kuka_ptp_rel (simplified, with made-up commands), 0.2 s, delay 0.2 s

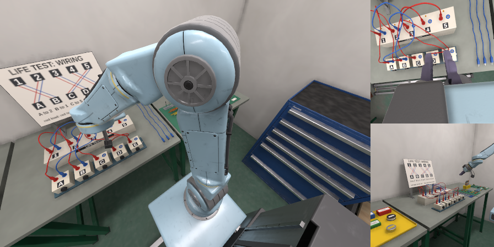R joints -1 5 35 124 -76 34 81, 484 193 1122, 71 0 -70, -1 -100 0, 21. Torso joints 511. Base. Camera 4 136 1498, 54 -40 -74, -60 -80 0

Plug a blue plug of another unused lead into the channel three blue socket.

SET_base({forward 0.0, left -23.3, turn_left 0.01})
